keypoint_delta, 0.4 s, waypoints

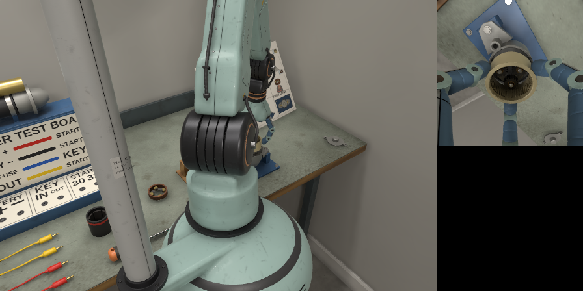R 103 624 882, -1 100 -1, 50 1 87, 53, tips 0 -34 146, 31 18 146, -30 17 146. Base. Camera 744, 0 59 81, 100 1 0

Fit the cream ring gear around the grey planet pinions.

R500510500507500513493499487t500513496i483491494m517492494 B500500500
